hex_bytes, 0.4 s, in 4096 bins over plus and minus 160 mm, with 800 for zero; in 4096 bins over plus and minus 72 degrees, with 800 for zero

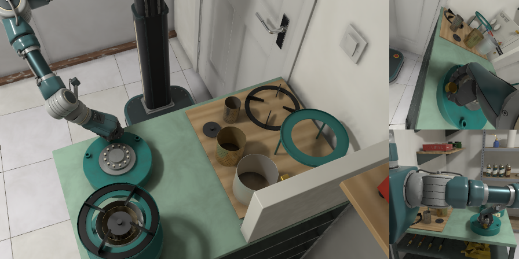R -252 1133 715, 0 100 2, 100 0 2, 25, tips 15 25 124, 24 64 125, 7 66 125, -10 42 56, -22 41 51. Base. Camera 1212, 2 84 55, 100 -3 0

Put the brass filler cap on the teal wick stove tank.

7FC7FB8037F9806B33E4F800800800800800800800800800800800800800800800800800800
